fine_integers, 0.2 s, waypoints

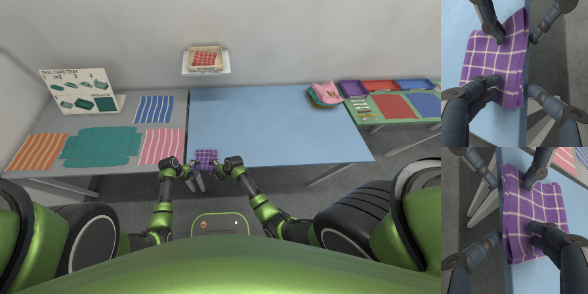R 448 33 762, 52 50 -69, 80 -1 60, 37, tips 0 -26 145, 12 27 147, -12 29 147. L 448 123 763, 49 -53 -69, -81 1 -59, 38, tips 0 27 145, 12 -27 146, -12 -29 147. Base. Camera 97 -2 1673, 48 -2 -88, -4 -100 0
44773,3303,76207,18179,21501,12038,3726,0,-2649,14540,1151,2667,14669,-1152,2907,14693,44774,12253,76320,-18025,21987,-12068,3803,0,2702,14526,1152,-2676,14643,-1152,-2947,14722,0,0,0

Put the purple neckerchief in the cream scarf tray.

44406,3346,76104,17336,21028,12639,2943,0,-2347,14529,1152,2167,14669,-1151,2307,14693,44302,12296,76206,-17263,21562,-12592,2957,0,2325,14532,1151,-2176,14643,-1152,-2347,14622,21,10,-4
